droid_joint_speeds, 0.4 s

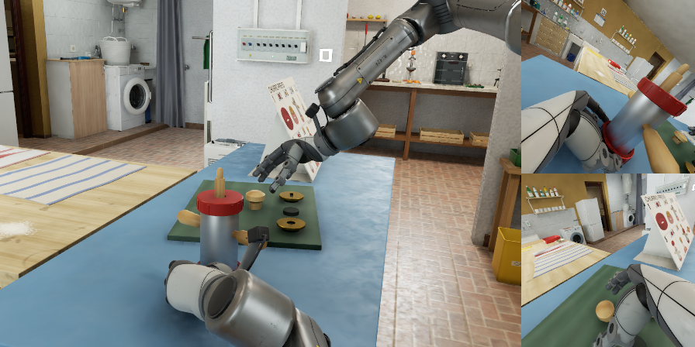R joints 80 91 -110 120 -164 50 -10, 577 -458 86, 60 34 -73, 44 -90 -5, 84, tips 10 1 134, 26 101 136, 7 101 135, -11 44 71. L joints 31 24 -62 97 1 -23 117, 592 -121 26, -3 -92 -39, -100 2 4, 41, tips 12 -11 134, 16 -88 136, 7 -48 67, -11 -47 60. Torso joints 780. Base. Camera 394 512 381, 19 -94 -27, -98 -21 4

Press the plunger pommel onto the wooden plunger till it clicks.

[-1.60, 0.17, 1.77, -0.10, 0.03, -0.29, -0.52, 0.19, 0.000, 0.000, 0.000, 0.000, 0.000, 0.000, 0.000, 0.000, 0.000, 0.000, 0.000, 0.000, 0.00, 0.01, 0.00, 0.00, 0.00, 0.00, 0.00, 0.75, 0.000, -0.002, 0.000, 0.000, 0.000, 0.000, 0.000, 0.000, 0.000, 0.000, 0.000, 0.000, -0.002, 0.000, 0.000, 0.000]
